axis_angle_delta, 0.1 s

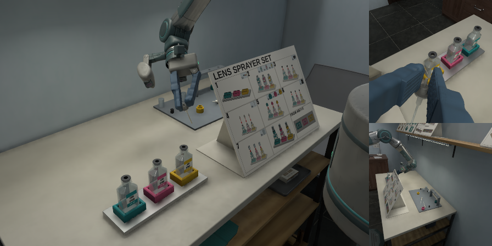R 532 183 180, -61 51 -60, 74 64 -22, 11. Base. Camera 3 714 532, 61 -63 -48, -72 -70 -1

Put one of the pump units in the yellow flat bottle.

position: -4.1 4.2 3.6; rotation: 0.86 0.43 0.27 22.3; gripper: 0.7
base: 0.0 0.0 0.0
